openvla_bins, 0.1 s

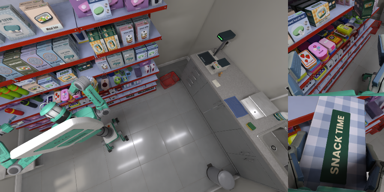R -708 -155 1335, 30 -50 82, 94 31 -15, 92. L -1215 219 1046, 46 -69 56, 89 35 -30, 116. Base. Camera 1529, -1 -39 -92

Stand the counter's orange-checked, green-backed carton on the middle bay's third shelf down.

125 123 130 127 129 131 191 128 128 128 128 128 128 255 128 128 128
